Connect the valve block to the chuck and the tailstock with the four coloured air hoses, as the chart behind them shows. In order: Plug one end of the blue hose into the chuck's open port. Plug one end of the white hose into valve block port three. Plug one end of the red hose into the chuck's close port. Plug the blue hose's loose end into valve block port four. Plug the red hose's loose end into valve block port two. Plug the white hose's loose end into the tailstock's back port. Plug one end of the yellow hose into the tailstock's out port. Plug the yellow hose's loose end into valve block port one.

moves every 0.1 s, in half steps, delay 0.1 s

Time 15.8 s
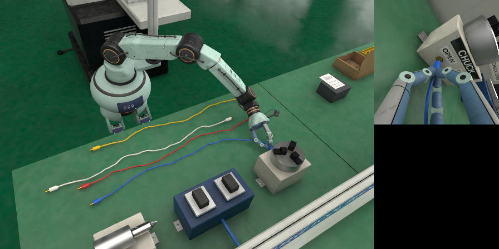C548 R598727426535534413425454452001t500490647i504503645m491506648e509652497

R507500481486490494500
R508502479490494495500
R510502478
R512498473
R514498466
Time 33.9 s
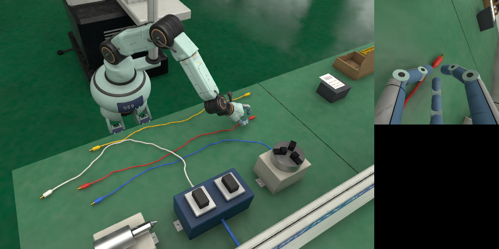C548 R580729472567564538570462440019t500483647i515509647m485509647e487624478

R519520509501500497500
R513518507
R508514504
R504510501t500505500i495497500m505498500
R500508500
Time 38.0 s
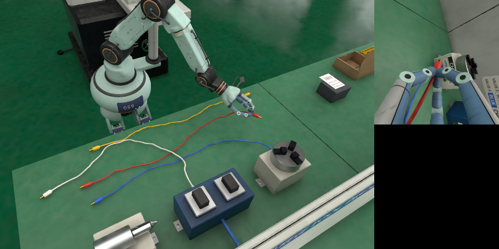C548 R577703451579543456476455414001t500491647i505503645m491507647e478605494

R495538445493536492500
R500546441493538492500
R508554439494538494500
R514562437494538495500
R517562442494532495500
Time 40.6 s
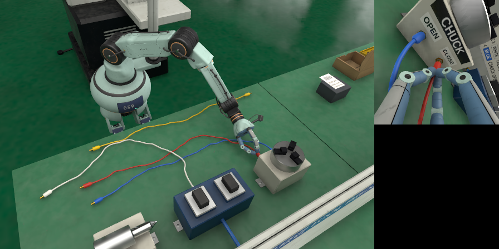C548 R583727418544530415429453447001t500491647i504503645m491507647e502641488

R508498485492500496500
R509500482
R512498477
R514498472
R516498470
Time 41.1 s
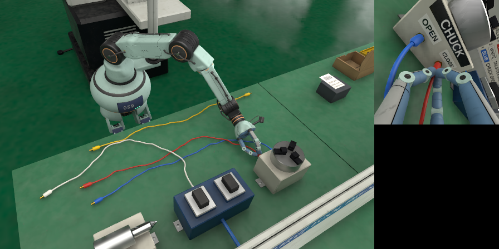C548 R584727416544526414429452449001t500490647i504503645m491507647e503644487

R515498474
R514500472
hold
R512500477
R505500490
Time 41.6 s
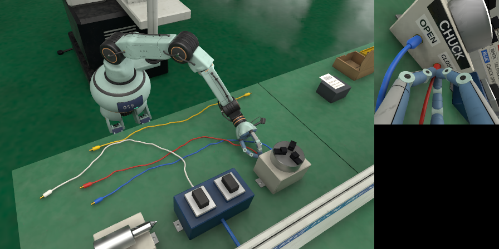C548 R585727414544527414429452449002t500492646i503504644m489509647e503645487

R497502503
R494502506
R494502508
hold
hold
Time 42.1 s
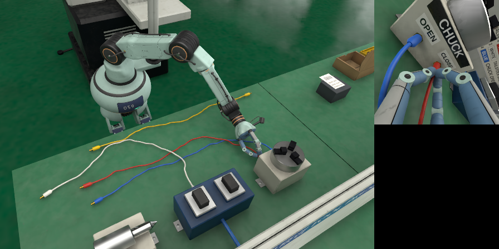C548 R584727415544526414428452449001t500491647i504503645m491507647e503644487

hold
R499498503t500505497i497498498m507494496
R499494504t500500499i503501500m501497498
R497478509508500504500t500494499i509505501m495500499
R487460512515502508500t500492500i511506502m494502500
R457452503519510509500m493503500
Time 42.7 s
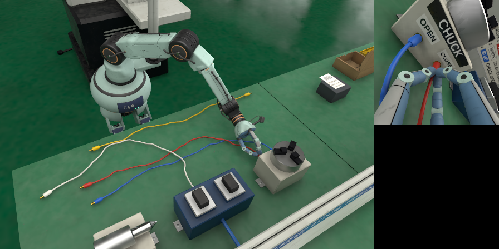C548 R584726416544528415429452448003t500489646i506504645m491506646e502641488

R427460487522518510500
R409472476519524509500t500499500m498501500
R403480472516528505500
R398488469514530506500
R398490469514530504500
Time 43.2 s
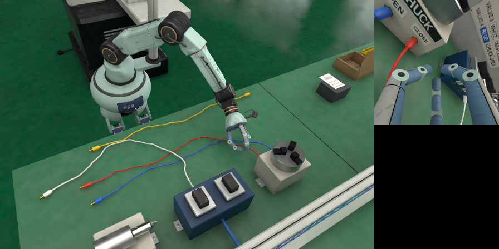C548 R564716413527545415424456452019t500482647i515509647m485509646e492623488

R397492467514530504500
R399494467513528502500
R399496467511528503500
R401496466511528501500
R401496466511528501500
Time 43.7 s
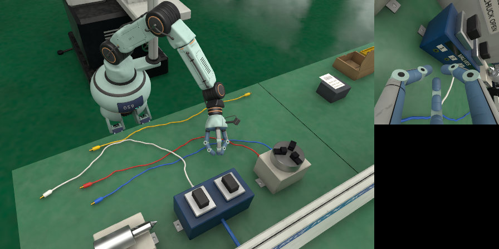C548 R536714405504556417414459468019t500482646i515509647m485509646e482614484

R401498466509528501500
R399498465508528500500
R401500466506528500500
R401502464506526500500
R403502464504526499500
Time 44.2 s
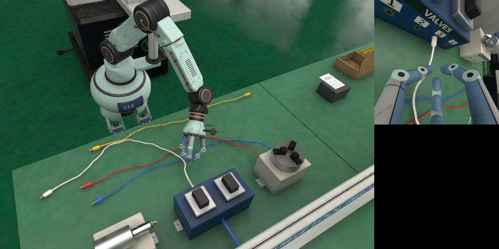C548 R508714396484562423408461488019t500482646i515509647m485509646e472609479

R401504464504526499500
R401506464504526501500
R403506464503524501500
R404508463500524500500
R402510462500524500500
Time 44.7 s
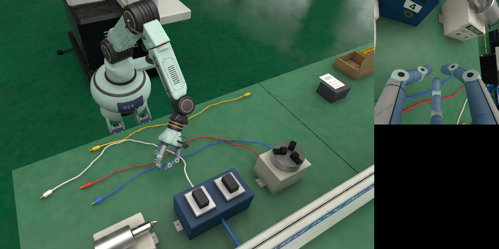C548 R480715387467565432408462508019t500482646i515509647m485509646e464608473

R401512460500524500500
R404514461498524501500
R404516461499526503500
R406522460499528503500
R411528463500530500500
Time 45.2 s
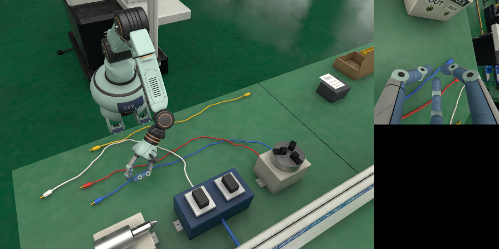C548 R453719377452565441412462530019t500482646i515509647m485509646e456611464

R427532468500528500500
R447532477498524501500
R468528485498518501500
R485520492500512500500
R495512497
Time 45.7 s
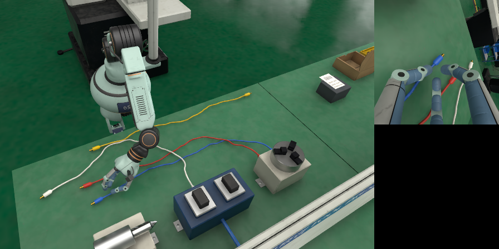C548 R435727370439564453422462550019t500482646i515509647m485509646e453621454

hold
hold
hold
R492502494499500503500
R483508486
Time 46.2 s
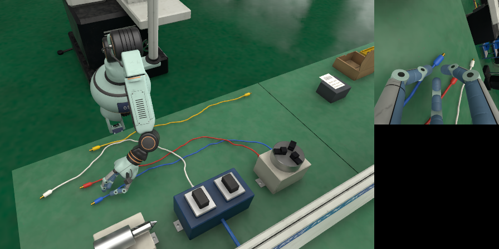C548 R434728370438564455423462552019t500482646i515509647m485509646e453623453

R478512484499500503500
R478516484497498505500
R482518489
R489516491
R494512495
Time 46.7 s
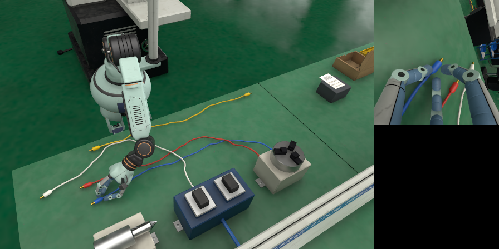C548 R429732366436562454424460552019t500482646i515509647m485509646e451626450

R497510499t500505500i495498500m504498500
R500508500
R500508500t500505500i495497500m504498500
R500508500t500505500i495497500m504497500
R500508500t500505500i495497500m504497500
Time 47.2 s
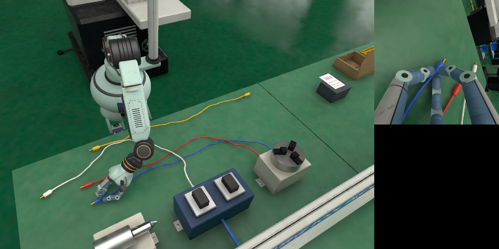C548 R428735366436562454424460552010t500488647i511507647m488507647e451629448

Rt500499500i497498500m500499500
Rt500505497i492495495m507495496
R500506500500500500500t500507496i490494494m509494495
R500504500t500507497
R500498500
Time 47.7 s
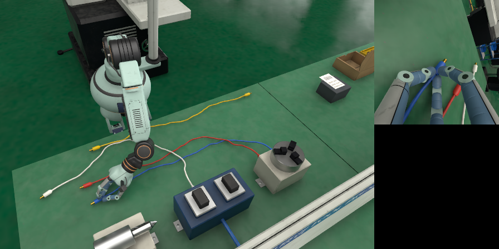C548 R428735366436561453424460552006t500490646i510506648m490506647e451629448

R500490500
R500480500
R500472500
R500472500i495497497
R500476500
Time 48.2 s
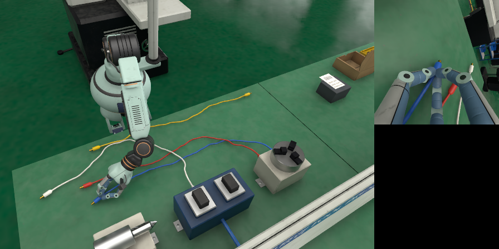C548 R428730366436561453424461552001t500490646i504503645m491506647e451626450

R500484500
hold
hold
hold
R500484500500492500500
R501466502499482503500
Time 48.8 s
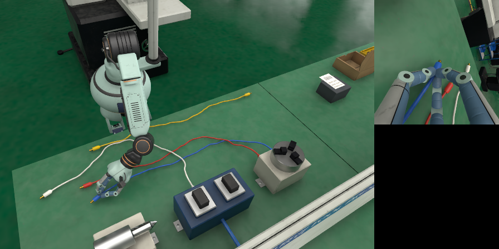C548 R428728366436561453424460552001t500490646i504503645m491506647e450624451

R506452506497472503500
R511448509497466503500
R519448513495462504500
R524454516495462504500
R533464519495462504500
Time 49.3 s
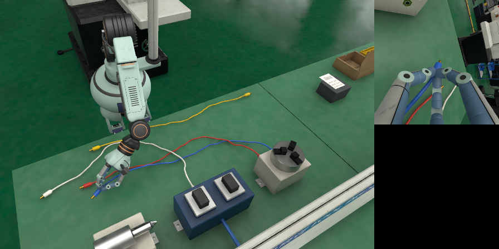C548 R431716367449558436414460531001t500490646i504503645m491506647e447611460

R540472521493464504500
R547478523491464505500
R552486526491464505500
R561494529490464503500
R567498532489464504500
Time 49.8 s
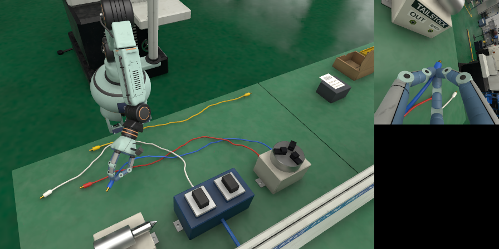C548 R444708372473552419410457503001t500490646i504503645m491506647e446602469

R576506535488462502500
R580512536487464500500
R580518534487464500500
R580522529487464500500
R580526521487464500500
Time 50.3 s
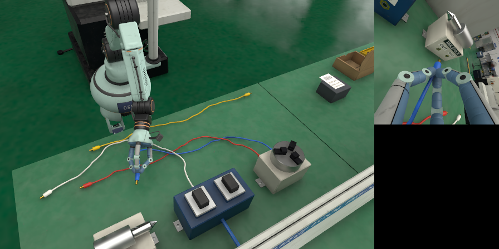C548 R465710381501542409414455478001t500490646i504503645m491506647e450603470

R579532513489462497500
R578540501491462497500
R572544488491464497500
R557546476493468498500
R545544469496474499500
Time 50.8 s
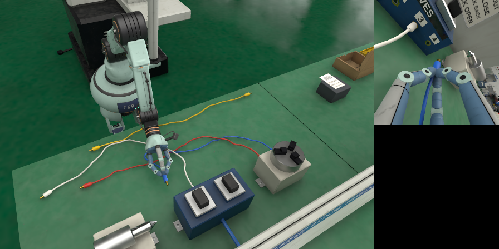C548 R487719383533532411424453455001t500490646i504503645m491506647e456614461

R528536470497482499500
R516524476500488500500
R506512486
hold
hold
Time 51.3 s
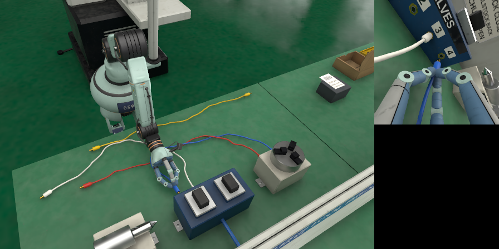C548 R495727377546531417432452444001t500490646i504503645m491506647e456624453

hold
R506500492497506499500
R514498485495512497500
R517498486
R511498488499504498500
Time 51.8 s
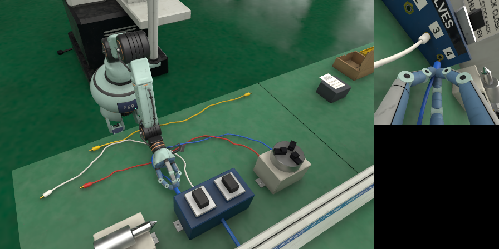C548 R497727375543529414429452449001t500490646i504503645m491506647e458626453

hold
R501500497500502500500
hold
hold
hold
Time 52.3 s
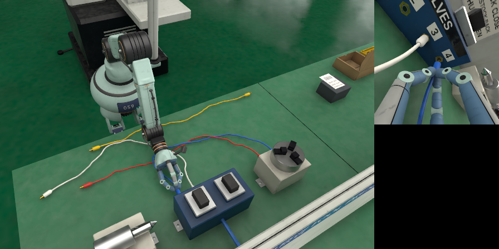C548 R498727373541528413428452450001t500490646i504503645m491506647e460626454

R502500499
R503500497
R506500492
R507500487498500501500
R507500487497500499500
R507498487497500499500
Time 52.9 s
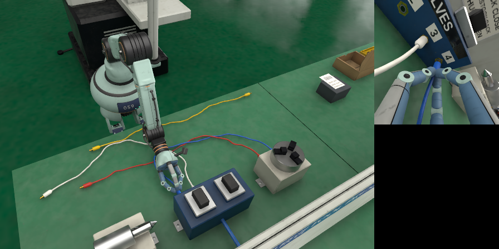C548 R499727372541528413428452450001t500490646i504503644m491506647e460627453

R509498482496500499500
R512498479
R512500479499500498500m507495496
R515498474
R518498469
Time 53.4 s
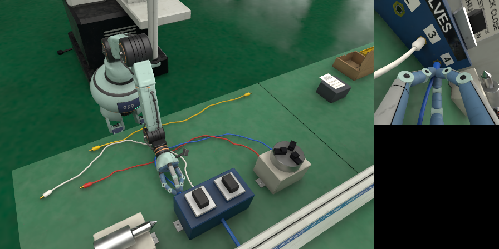C548 R500727370541526413427452451002t500490646i504503644m490507646e460629453

R518500469
R516500472
R513500475
R512500477
R503500491
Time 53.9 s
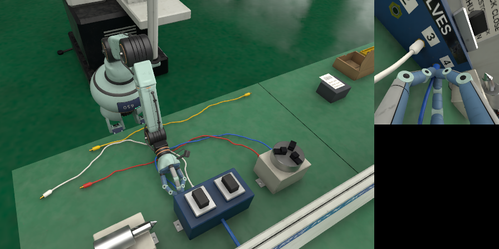C548 R501727368541527413427452451002t500491645i503503644m489508647e461629452

R495502504
R494502508
R494502508
hold
R497500503
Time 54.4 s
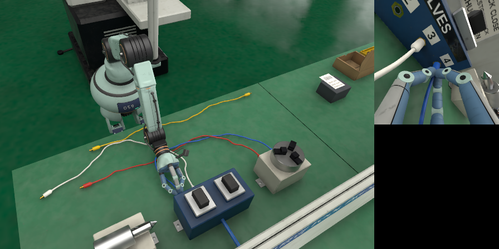C548 R500727369541526413427452451001t500490646i504503644m491507647e460629452

hold
Rt500499500i500500502m499499500
Rt500493500i510506502m494501500
Rt500491500i511506502m492502500
R499494503t500491500m492502500
R497476505508500504500t500497500m496502500
R493460511515502508500m500501500
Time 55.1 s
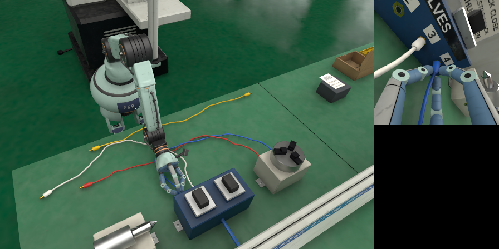C548 R500727370541526413427452451017t500482646i513508646m485508646e460628453

R475456514519510509500t500502500m501500500
R461460515519520509500
R452470513519528507500
R447480510518532505500
R446486509516532505500
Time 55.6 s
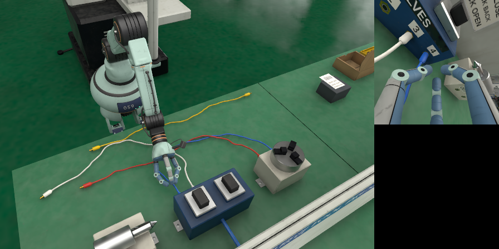C548 R492717373528542414424455454019t500483646i515509647m485509646e456612463

R444488509516532503500
R444492509515534502500
R444494507513534500500
R445494507513534500500
R442496508513536500500
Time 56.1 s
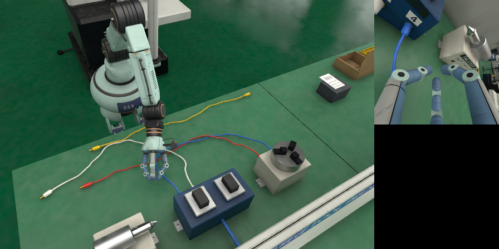C548 R476714376501554416413459472019t500483646i515509647m485509646e453605469

R442496508510534499500
R438498509510534499500
R435502508508536500500
R433504508508538498500
R434506510506536498500
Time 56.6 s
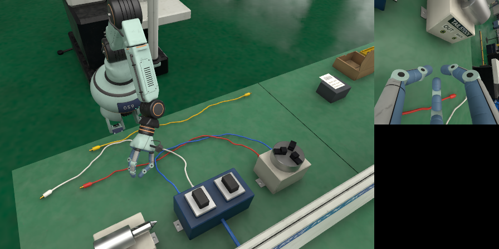C548 R458714379476562426408461498019t500483646i515509647m485509646e451603471

R432506511504536499500
R430510510502536499500
R432514509500536500500
R432518509501536502500
R433522508501536502500
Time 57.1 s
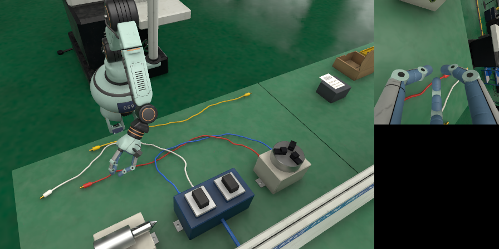C548 R439716382454565440411463528019t500483646i515509647m485509646e449604468

R439528507498536501500
R447532504498536501500
R461532502501530502500
R472530498500526500500
R482526497500518500500
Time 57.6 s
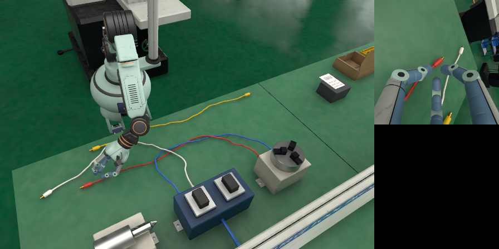C548 R423724385436564457425462554019t500483646i515509647m485509646e448612460

R491520497500512500500
R496512499
hold
R500500500
hold
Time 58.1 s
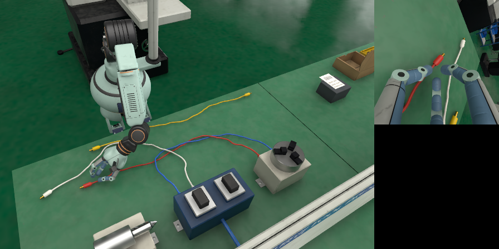C548 R420728384432564464431462562019t500483646i515509647m485509646e448616456

R499500498
R492504494501500502500
R482508491499500503500
R477514488499500503500
R477516486499500504500
R482516489
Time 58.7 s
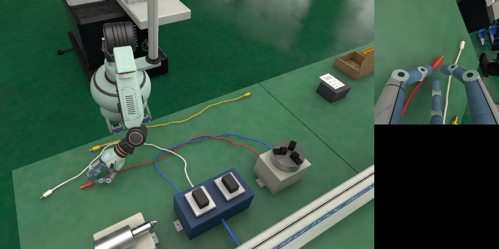C548 R417730383431563464432461562019t500483646i515509647m485509646e447618454

R487518493499500503500
R492514496
R496510499t500504500i495497500m504498500
R500508500
R500506500t500504500m504498500
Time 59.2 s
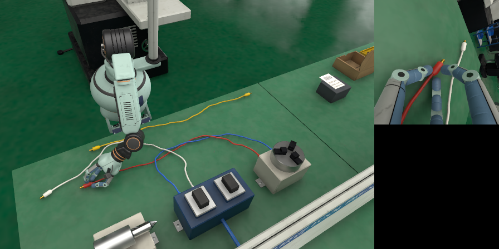C548 R414734381430561464433460562018t500483646i514508647m485509647e446622451

R500506500t500504500i495497499m504497500
R500508500t500504500i495497500m504497500
Rt500499500i499500500m502498500
R500506500t500504498i492495496m506495496
Rt500506497i490494494m508494495
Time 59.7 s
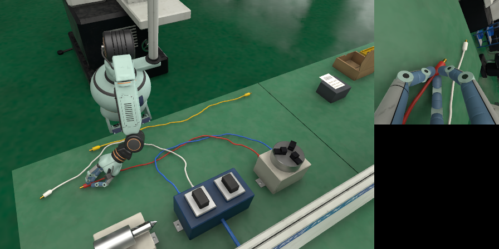C548 R414735381430561463433460562008t500489647i510506648m490507647e447623450

hold
R500498500
R498490501i490494495
R498480501
R500474500
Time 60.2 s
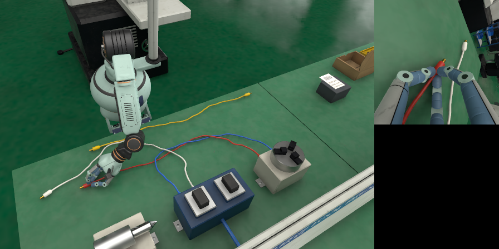C548 R414734381430561463433460562005t500489646i508505646m491506647e447622451

R500474500m507495496
R500474500
R500484500
hold
hold
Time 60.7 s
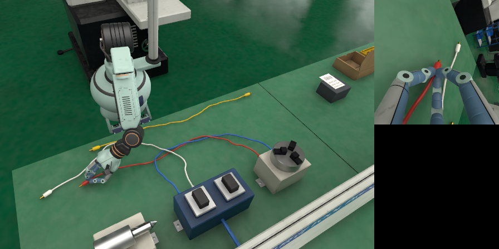C548 R414728381430562463433460562002t500489646i505503645m491506647e446618454

R500486500498492501500
R503470501498482501500
R508456506499472503500
R518452509497466505500
R527454512497464503500
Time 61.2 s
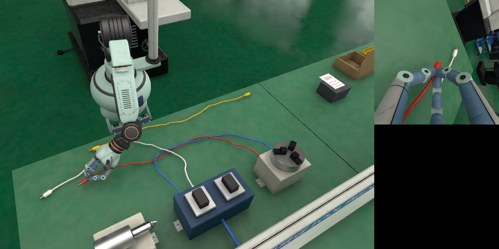C548 R415722381435560454426460554002t500489646i505503645m491506647e444612458

R536458514497464503500
R545464515495464506500
R555470516495464506500
R567476519495464504500
R574480521492466502500
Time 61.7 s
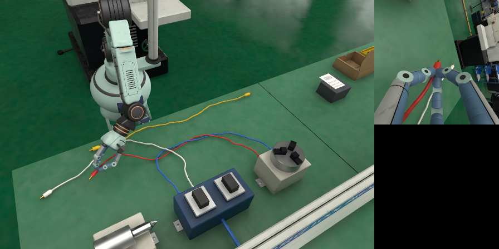C548 R427711384452556433413458527002t500489646i505503645m491506647e444601470

R583488524490466503500
R592492526491464505500
R597498528490466503500
R599502528490468501500
R601508527492470500500
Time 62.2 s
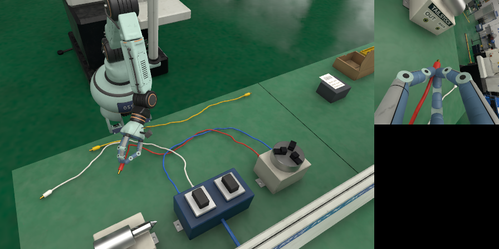C548 R451708390475549416410456501002t500489646i505502645m491506647e449598476

R601510527492472502500
R600512525490472501500
R603514522489470499500
R602516518491470499500
R599520515491470499500
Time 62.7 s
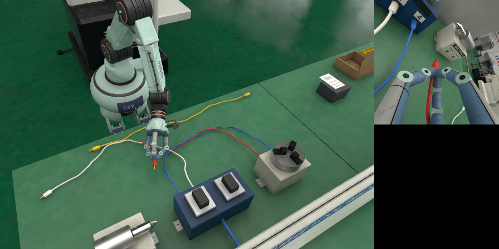C548 R479710396499540409413454481001t500490646i504502645m491506646e460603477

R600524511491468499500
R602528506491466499500
R599536494491466499500
R589540484493466498500
R572542475496470499500
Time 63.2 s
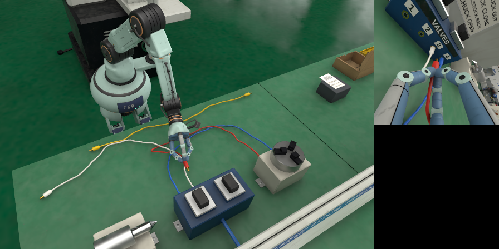C548 R508717398526533409421453460001t500490646i504502645m491506647e471613472

R552538471497476499500
R533532473499482498500
R516524476500488500500
R504512486500494500500t500501500i500500501m503497499
Rt500504498i496498498m507495496
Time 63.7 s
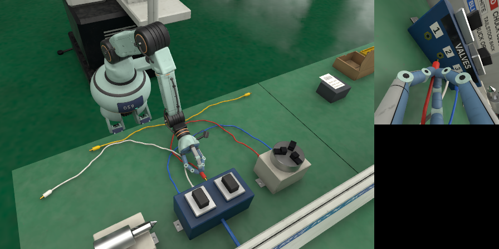C548 R521727392544531416430452446001t500490646i504502645m491506647e474624464

hold
Rt500505497
Rt500505498
hold
R503500497497502499500
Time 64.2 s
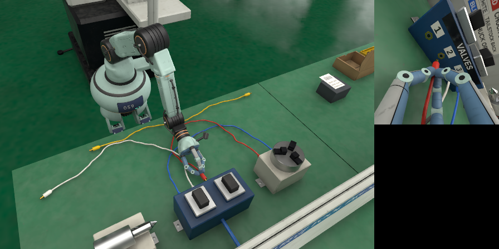C548 R521727391545531416431453446001t500489646i504502645m491506647e473625464

R506500494494506495500
R510500491492510494500t500501500i502501501m501498499
R511500488490512495500t500504498i497498498m506495496
R509502489492510496500t500505498i496497498m507495496
R507500489
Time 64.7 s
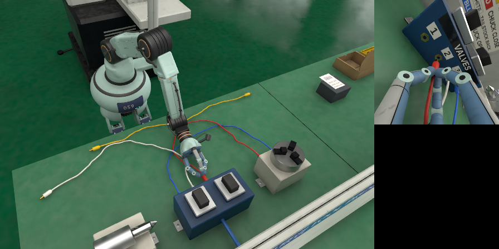C548 R523727389540524412426452453002t500489646i504502645m491507647e477629464

R505500494497502499500
R501500497
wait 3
R502500499
hold
R503498497
